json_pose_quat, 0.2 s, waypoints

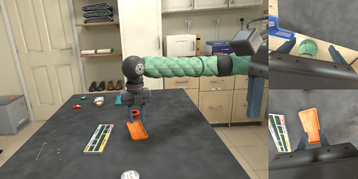R 900 -417 855, 1 0 -100, -99 -15 -1, 35. L 702 19 1039, 0 0 -100, 0 -100 0, 110. Camera 929 258 1194, -4 -95 -30, -100 6 -7
{"right": {"position": [0.900, -0.417, 0.855], "rotation": [0.002, -0.758, 0.652, -0.002], "gripper": 0.035}, "left": {"position": [0.702, 0.019, 1.039], "rotation": [0.001, -1.000, 0.000, 0.001], "gripper": 0.110}}

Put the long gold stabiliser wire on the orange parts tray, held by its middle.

{"right": {"position": [0.877, -0.417, 0.902], "gripper": 0.068}}
